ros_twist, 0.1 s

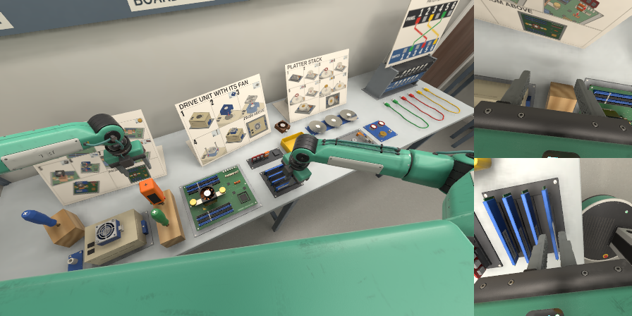R 464 -269 920, 1 0 -100, -95 -31 -1, 18. L 541 312 999, 0 1 -100, 31 -95 -1, 70. Base. Camera 128 -9 1581, 58 -7 -81, -13 -99 0

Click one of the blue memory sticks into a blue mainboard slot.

right_twist: {linear: {x: 0.018, y: -0.010, z: -0.077}, angular: {x: -0.08, y: 0.11, z: 0.00}}
right_gripper: {position: 0.018}
left_twist: {linear: {x: 0.000, y: 0.000, z: 0.000}, angular: {x: 0.00, y: 0.00, z: 0.00}}
left_gripper: {position: 0.070}
cmd_vel: {linear: {x: 0.000, y: 0.000}, angular: {z: 0.00}}
